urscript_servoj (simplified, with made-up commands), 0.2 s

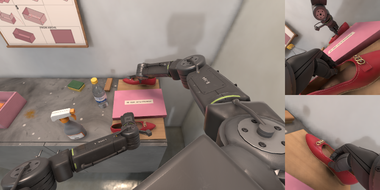R joints 71 39 -106 55 49 -40 79, 653 -387 848, 2 -1 -100, 85 -53 3, 0, tips 13 38 103, 19 50 104, 5 48 105, -8 35 48, -18 34 43. L joints 52 -3 -103 85 -2 -70 90, 430 -181 848, 25 -10 -96, -89 36 -27, 0, tips 12 -32 104, 20 -43 106, 3 -44 105, -8 -35 47, -18 -35 42. Torso joints 803. Base. Head -34 50. Camera 119 -45 1469, 53 -36 -77, -56 -83 0
right: servoj([1.2464, 0.6875, -1.8587, 0.9525, 0.8492, -0.7021, 1.3818])
right: rq_move(255)
right: set_thumb([0.013, 0.038, 0.103])
right: set_index([0.019, 0.050, 0.104])
right: set_middle([0.005, 0.048, 0.105])
right: set_ring([-0.008, 0.035, 0.048])
right: set_little([-0.018, 0.034, 0.043])
left: servoj([0.9079, -0.0479, -1.7974, 1.4753, -0.0394, -1.2207, 1.5732])
left: rq_move(255)
left: set_thumb([0.012, -0.032, 0.104])
left: set_index([0.020, -0.043, 0.106])
left: set_middle([0.003, -0.044, 0.105])
left: set_ring([-0.008, -0.035, 0.047])
left: set_little([-0.018, -0.035, 0.042])
set_torso([0.803])
set_base([0.000, 0.000, 0.0000])
set_head([-0.5905, 0.8718])

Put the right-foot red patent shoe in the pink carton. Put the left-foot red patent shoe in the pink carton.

right: set_thumb([0.016, 0.061, 0.091])
right: set_index([0.017, 0.039, 0.100])
right: set_middle([0.004, 0.036, 0.098])
right: set_little([-0.018, 0.035, 0.043])
left: servoj([0.9084, -0.0481, -1.7973, 1.4761, -0.0383, -1.2220, 1.5718])
left: set_thumb([0.017, -0.060, 0.089])
left: set_index([0.015, -0.026, 0.098])
left: set_middle([0.004, -0.033, 0.097])
set_base([0.000, 0.000, 0.0001])
